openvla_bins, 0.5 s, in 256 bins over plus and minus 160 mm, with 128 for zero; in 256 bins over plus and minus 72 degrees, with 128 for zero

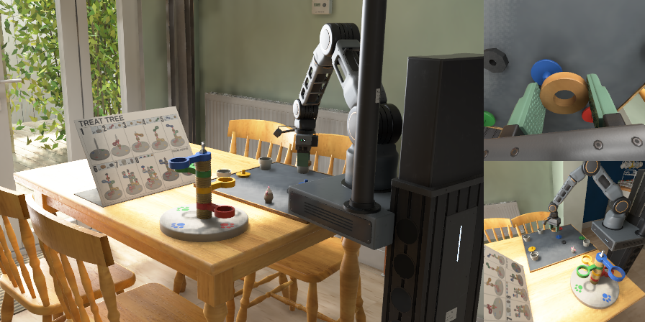R 220 -1 1954, -1 96 26, 20 -26 95, 51. Base. Camera 592, 0 -97 -25

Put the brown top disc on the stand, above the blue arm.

62 110 44 128 95 119 113 128 128 128
